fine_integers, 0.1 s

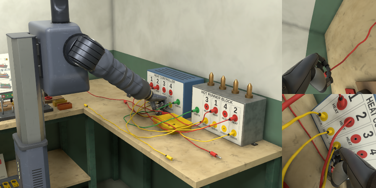R 611 118 853, 27 -31 -91, 92 38 14, 0, tips 18 37 107, 20 52 108, 6 44 69, -10 41 61, -22 40 56. L 265 747 976, -22 46 -86, -91 -42 0, 0, tips 18 -39 106, 20 -51 108, 6 -45 63, -11 -43 56, -22 -42 51. Base. Camera -403 -1475 1542, 46 84 -29, 87 -49 0
61078,11753,85302,15534,22474,-1448,0,1792,3747,10654,2001,5187,10819,624,4373,6905,-1030,4120,6143,-2175,3967,5570,26548,74672,97613,-23464,14936,6515,0,1757,-3885,10635,1957,-5089,10829,635,-4487,6286,-1056,-4343,5576,-2228,-4225,5090,0,0,0

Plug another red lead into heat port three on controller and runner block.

60953,11740,86185,15536,22466,-1446,38,1792,4347,10353,2001,4587,10519,622,4372,6893,-1050,4145,6139,-2146,3963,5561,27633,72441,97682,-22830,15680,6340,0,1937,-5421,9687,2229,-3649,9784,632,-4549,6343,-1028,-4318,5592,-2175,-4174,5128,17,0,1
